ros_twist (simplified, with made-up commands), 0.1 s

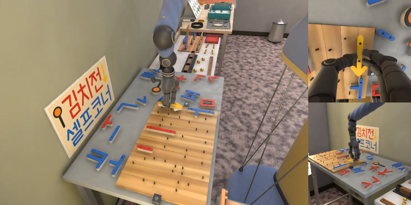R 646 -176 56, -1 -6 -100, -31 -95 6, 9, tips 0 -16 176, 15 15 178, -15 16 178. Base. Camera 685 655 724, 4 -78 -62, -100 0 -5

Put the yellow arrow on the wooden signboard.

twist: {linear: {x: 0.000, y: 0.000, z: -0.027}, angular: {x: 0.00, y: 0.00, z: 0.00}}
gripper: {position: 0.000}
thumb: {thumb_x: 0.000, thumb_y: 0.000, thumb_z: 0.000}
index: {index_x: 0.000, index_y: 0.000, index_z: 0.000}
middle: {middle_x: 0.000, middle_y: 0.000, middle_z: 0.000}
cmd_vel: {linear: {x: 0.000, y: 0.000}, angular: {z: 0.00}}
